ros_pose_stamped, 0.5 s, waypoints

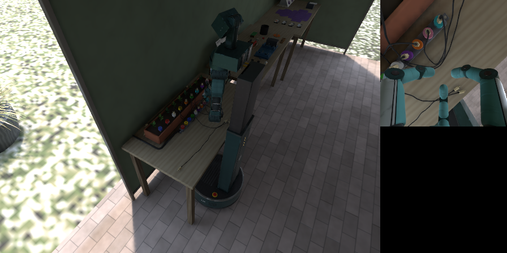R 217 -205 965, -1 -25 -97, -96 -27 8, 37, tips 0 -29 142, 22 13 140, -22 13 141. Base. Camera -397 1081 2154, 37 -57 -73, -85 -53 -1
pose: {position: {x: 0.2165, y: -0.2052, z: 0.9654}, orientation: {x: 0.795, y: -0.594, z: 0.070, w: 0.104}}
gripper: {position: 0.0365}
thumb: {thumb_x: 0.0000, thumb_y: -0.0285, thumb_z: 0.1417}
index: {index_x: 0.0220, index_y: 0.0127, index_z: 0.1404}
middle: {middle_x: -0.0223, middle_y: 0.0129, middle_z: 0.1405}
base: {forward: 0.0000, left: 0.0000, turn_left: 0.000}

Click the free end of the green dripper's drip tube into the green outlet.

pose: {position: {x: 0.1255, y: -0.2062, z: 0.9261}, orientation: {x: 0.883, y: -0.384, z: 0.063, w: 0.262}}
gripper: {position: 0.0558}
thumb: {thumb_x: 0.0000, thumb_y: -0.0361, thumb_z: 0.1424}
index: {index_x: 0.0312, index_y: 0.0182, index_z: 0.1420}
middle: {middle_x: -0.0314, middle_y: 0.0184, middle_z: 0.1421}
base: {forward: -0.0001, left: 0.0000, turn_left: 0.001}
